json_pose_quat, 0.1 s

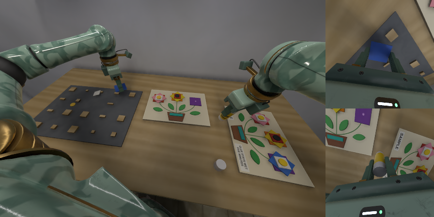R 545 -32 110, 22 15 -96, 76 -65 7, 29. L 481 466 66, 1 -1 -100, -54 -84 0, 55. Base. Head 32 49. Camera 206 41 412, 56 35 -75, 52 -85 0
{"right": {"position": [0.545, -0.032, 0.110], "rotation": [0.022, -0.898, -0.419, -0.132], "gripper": 0.029}, "left": {"position": [0.481, 0.466, 0.066], "rotation": [0.001, 0.960, -0.281, 0.006], "gripper": 0.055}, "base": [0.000, 0.000, 0.000], "head": [0.551, 0.850]}

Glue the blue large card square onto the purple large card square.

{"right": {"gripper": 0.019}, "left": {"position": [0.502, 0.417, 0.067], "rotation": [0.001, 0.963, -0.269, 0.005], "gripper": 0.053}}
